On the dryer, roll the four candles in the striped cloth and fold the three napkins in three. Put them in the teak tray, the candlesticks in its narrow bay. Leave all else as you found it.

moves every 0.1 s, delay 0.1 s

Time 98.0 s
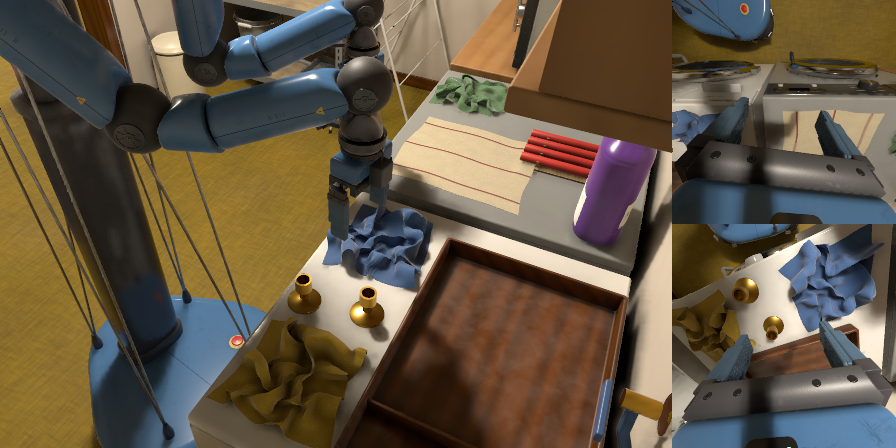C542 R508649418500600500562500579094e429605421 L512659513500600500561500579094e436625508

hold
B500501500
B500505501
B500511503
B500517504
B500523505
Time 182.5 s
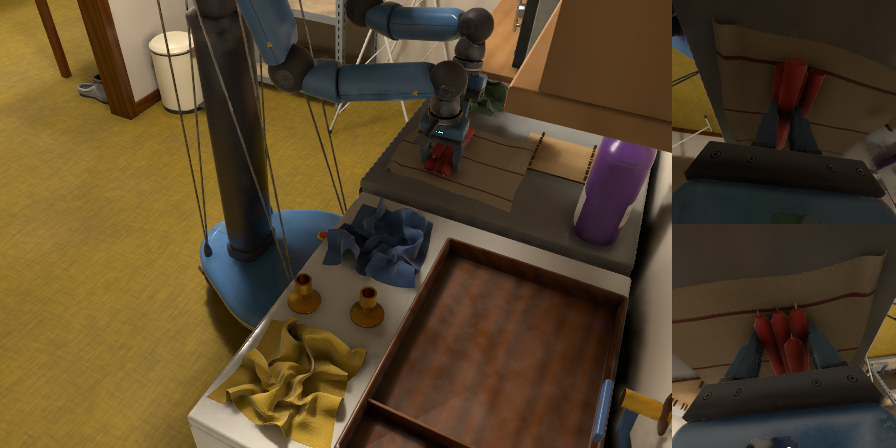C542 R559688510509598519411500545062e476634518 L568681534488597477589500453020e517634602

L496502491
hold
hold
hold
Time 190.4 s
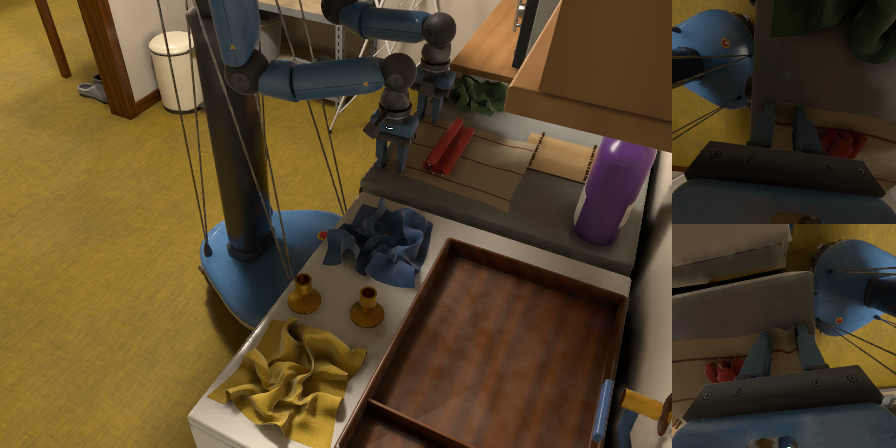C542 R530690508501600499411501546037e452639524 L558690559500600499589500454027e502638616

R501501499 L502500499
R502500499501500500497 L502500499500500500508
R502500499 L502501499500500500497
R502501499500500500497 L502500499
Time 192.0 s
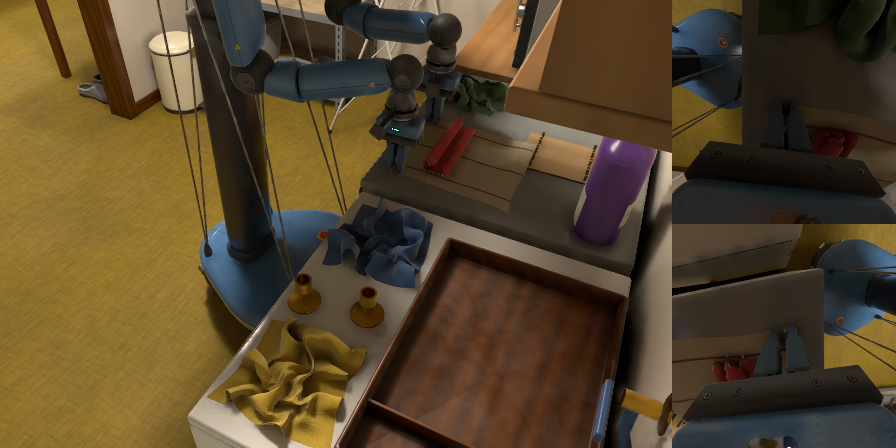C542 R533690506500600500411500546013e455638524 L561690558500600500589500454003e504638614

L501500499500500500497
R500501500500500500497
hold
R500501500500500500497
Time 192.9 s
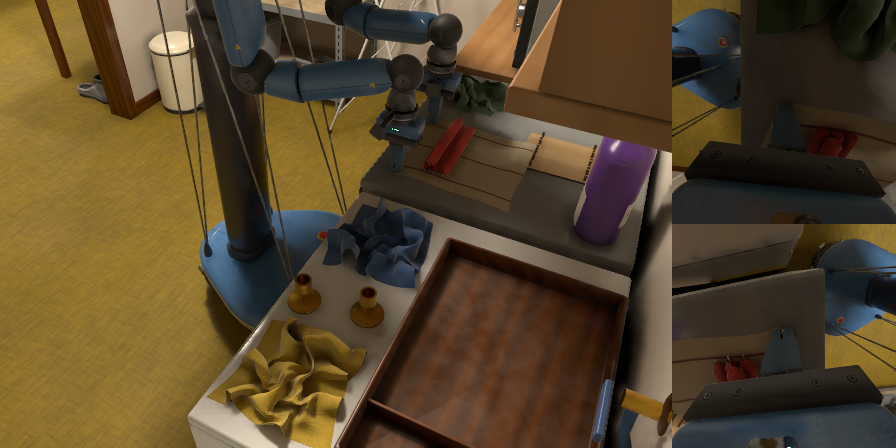C542 R533690506500600500411500546002e456638524 L561690558500600500589500454000e504638614

L500493500
L500493500
L499493500
L498494501
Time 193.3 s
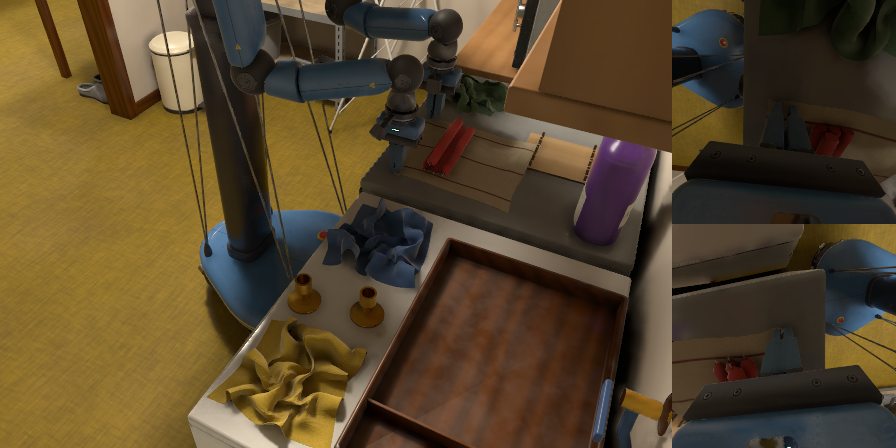C542 R533690506500600500411500546002e456638524 L561687558500600499589500454009e504638614

L498496501
hold
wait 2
L499501500
L497501500
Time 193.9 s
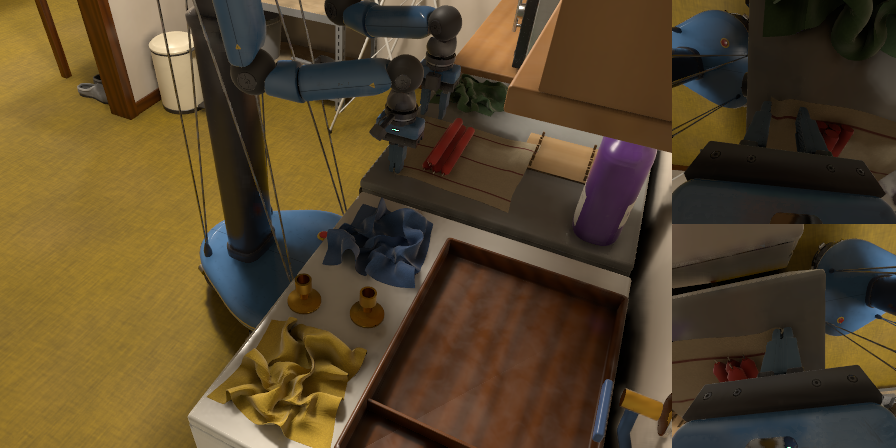C542 R533690506500600500411500546002e456638524 L560685558500600499589500454036e504638614

L495503501
L494504501
L495505501
L497506500
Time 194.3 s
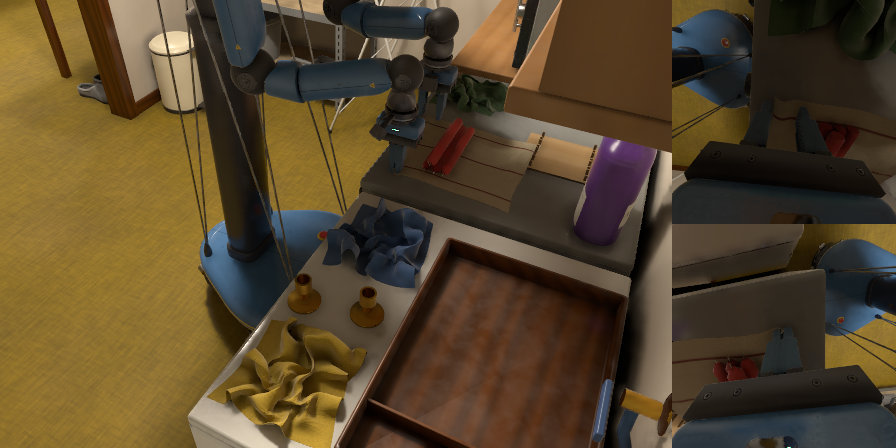C542 R533690506500600500411500546002e456638524 L559687559500600500589500454036e503638615

L499506500
L500506500
L501505500
L501503500
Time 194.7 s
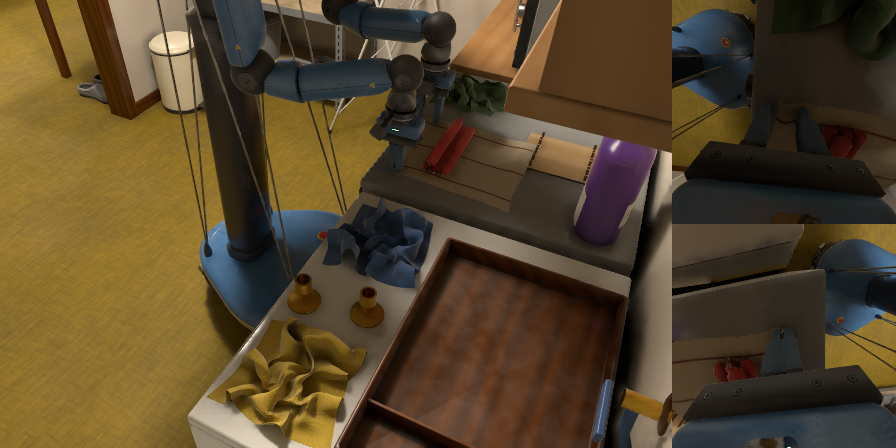C542 R533690506500600500411500546002e456638524 L558689559500600500589500454036e502638616

hold
hold
L501501499500500500497
L502501499
L503501498
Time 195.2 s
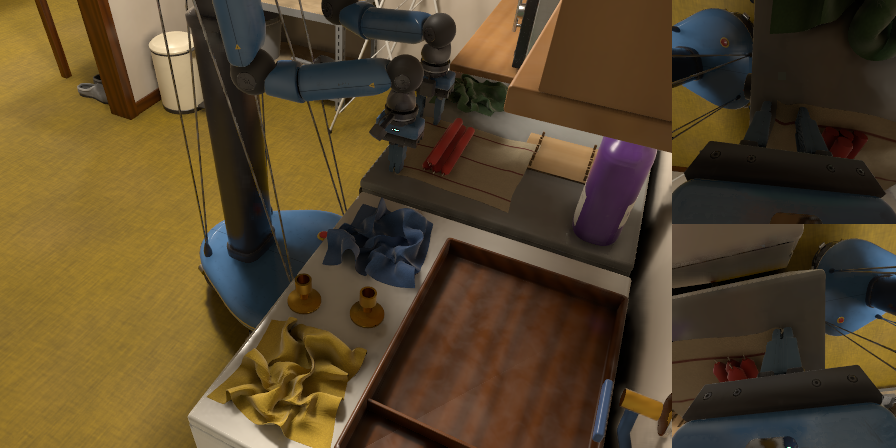C542 R533690506500600500411500546002e456638524 L558690559500600499589499454036e502638616

L503501498501500501496
L503501499
L503501499500500500500
L503501499
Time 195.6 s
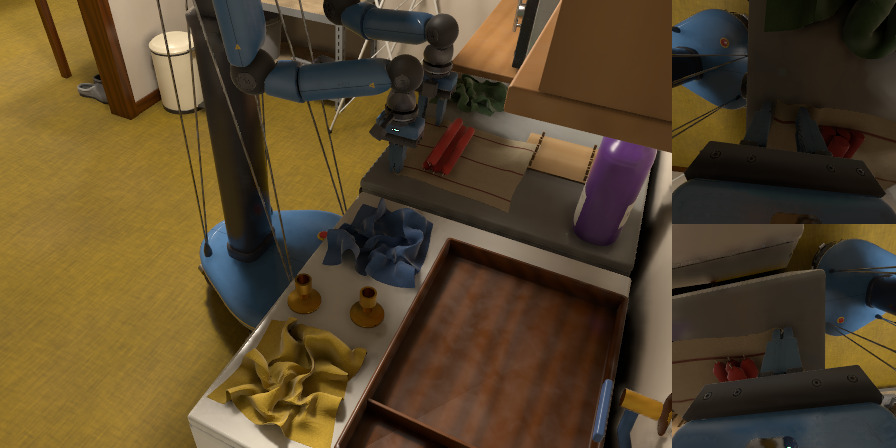C542 R533690506500600500411500546002e456638524 L559690558500600500589500454036e503638614

L503501499
L503501498
L503501498500500500497
L503501499
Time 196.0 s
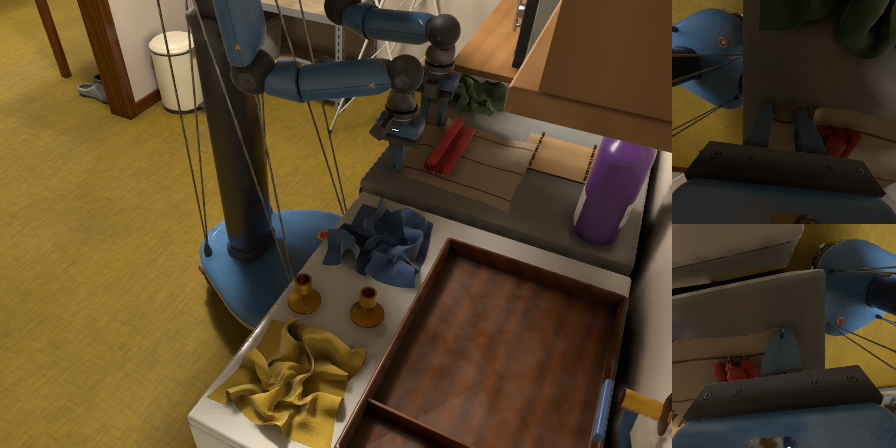C542 R533690506500600500411500546002e456638524 L560690557500600500589500454032e504638614

L503501499500500501497
L503501498
L503501498500500500497
hold
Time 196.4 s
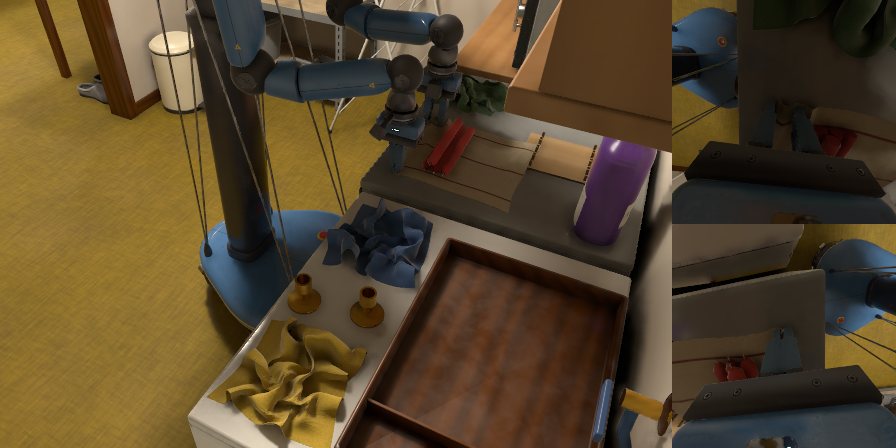C542 R533690506500600500411500546002e456638524 L562690557500600499589500454026e505638613

L500501500500500500497
hold
L500501500500500500497
hold
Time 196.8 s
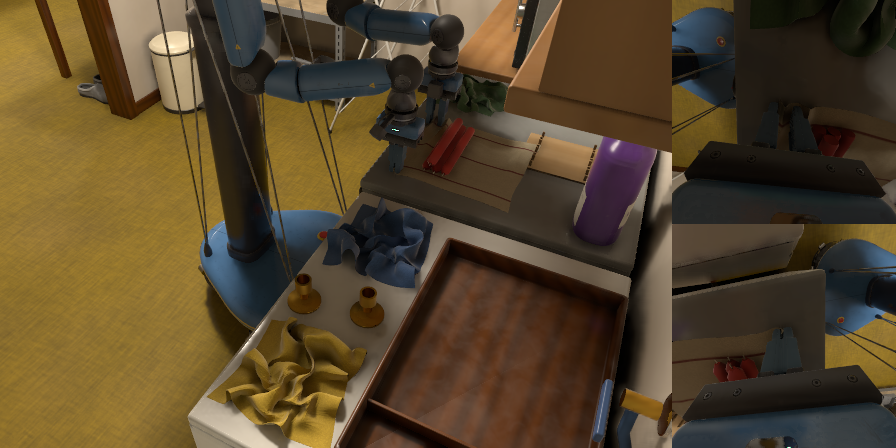C542 R533690506500600500411500546002e456638524 L562690556500600499589499454020e505638613

L500501500500500501497
hold
L500501500501500500497
hold
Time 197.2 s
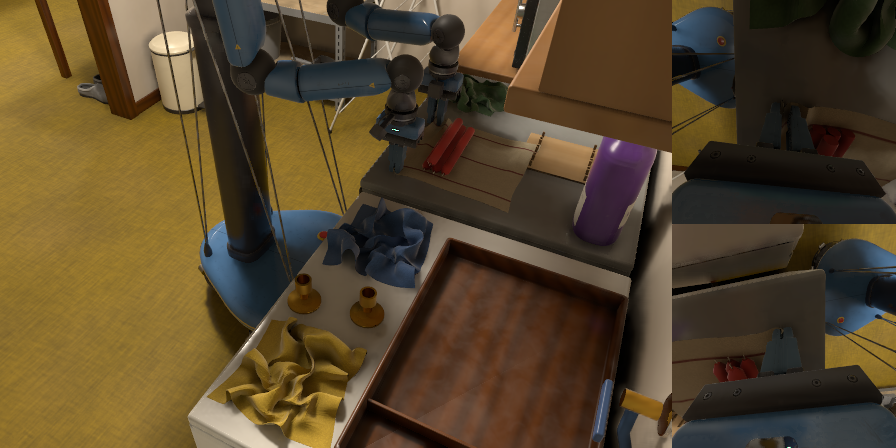C542 R533690506500600500411500546002e456638524 L562690556500600499589500454013e506638613

L499501500500500500497
hold
L500501500500500500497
R500500500500500500504
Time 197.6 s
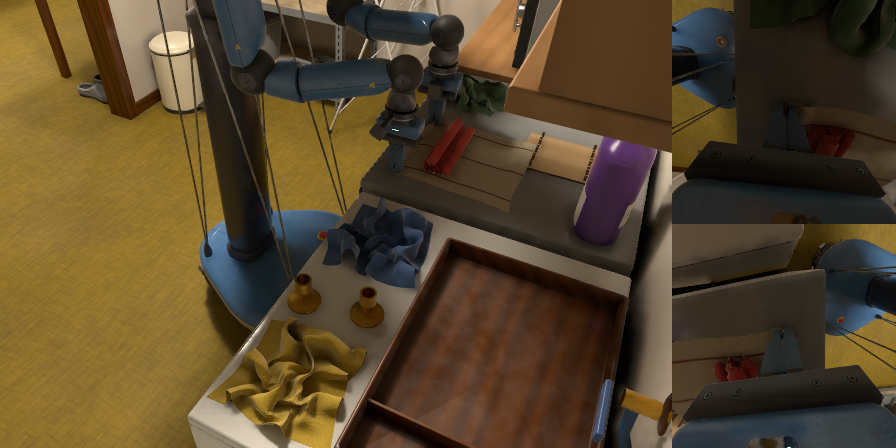C542 R533690506500600500411500546002e456638524 L562690556500600500589500454005e505638613

hold
R501500500 L500500500
R501499500
L500499500500500500504
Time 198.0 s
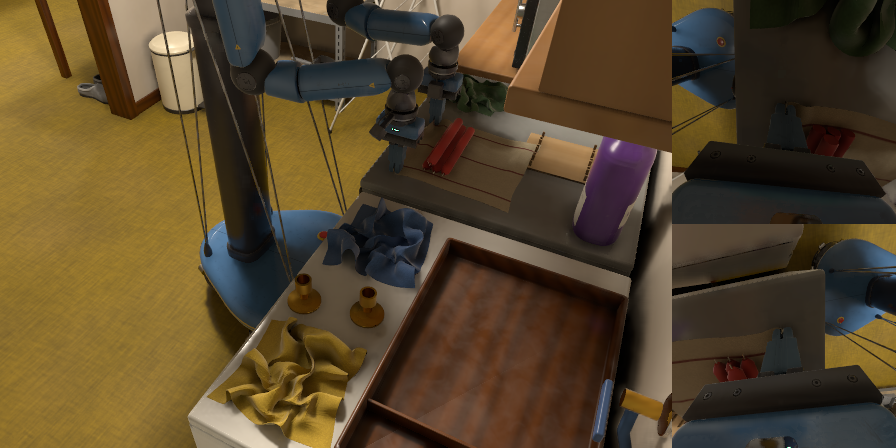C542 R533690506500600500411500546002e456638524 L562690556500600500589500454002e505638613

hold
hold
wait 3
R500498500 L500498500
R501495500 L501496500
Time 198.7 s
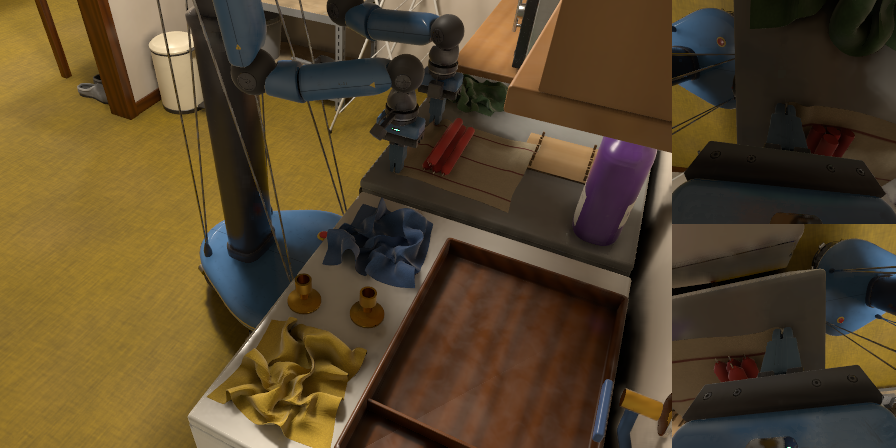C542 R533689506500600500411500546002e456638524 L562689556500600500589500454002e505638613

R501493499 L501494499
R502491499 L502493499
R503491499 L503492499
R503491499 L503491499
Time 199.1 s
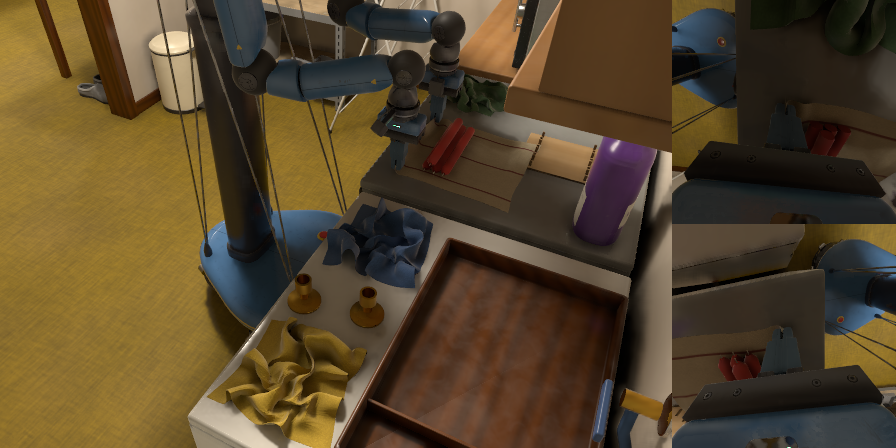C542 R534687506500600500411500546002e457638523 L563687556500600500589500454002e506638612

R504491498 L503491498
R505491497 L504492497
R506491497 L505493498
R507492496 L505493498
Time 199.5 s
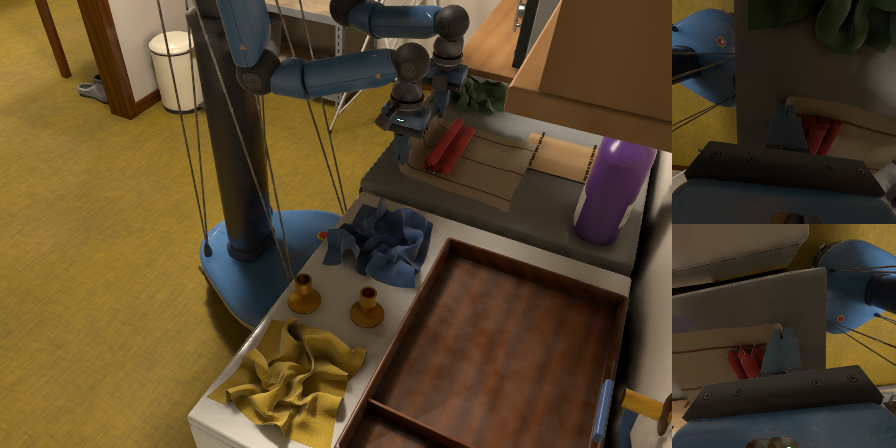C542 R536683505500600500411500546002e459638523 L564683555500600500589499454002e508637611

R507493496 L506494497
R507494496 L506494497
R508494496 L506495497
R508494496 L507495496
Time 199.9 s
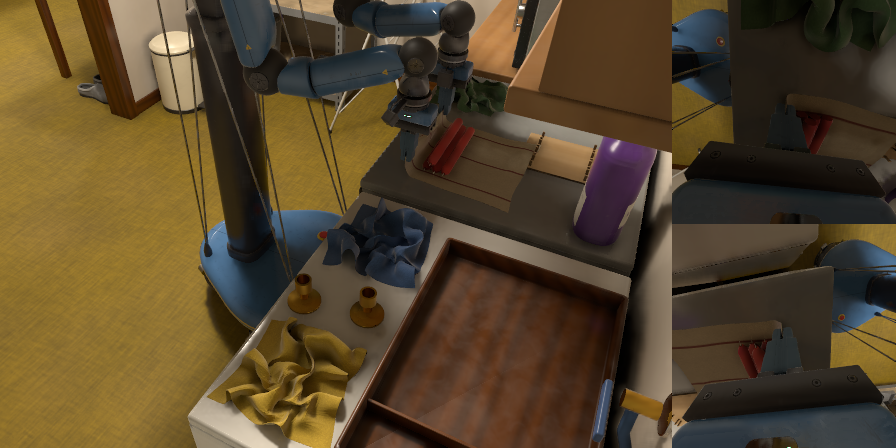C542 R539680503500600500411500546002e463637522 L567681554500600500589500454002e510637609

R508494496 L507496496
R508496496 L507497497
R509497495 L507498497
R509498495 L507498496
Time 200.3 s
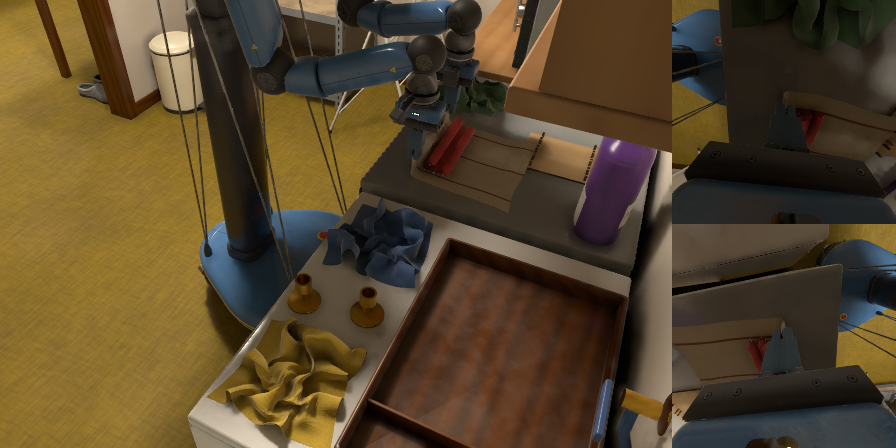C542 R543677501500600500411500546002e467636521 L570679553500600500589500454002e513636606

R509500496 L507498496
R509501496 L506499497
R509501495 L506499497
R509501495 L506499497
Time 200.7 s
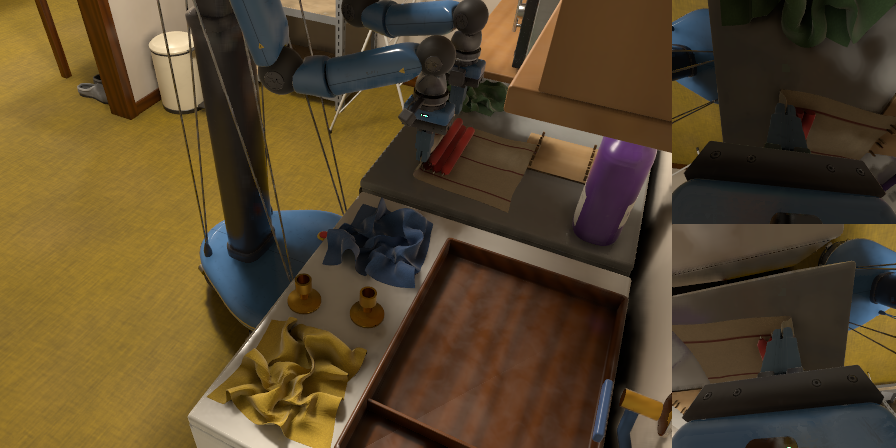C542 R547677499500600500411500546002e471635519 L573679551500600500589500454002e515635604

R508501496 L506500497
R507502497 L505500497
R505502498 L503499498
R503501498 L502499499
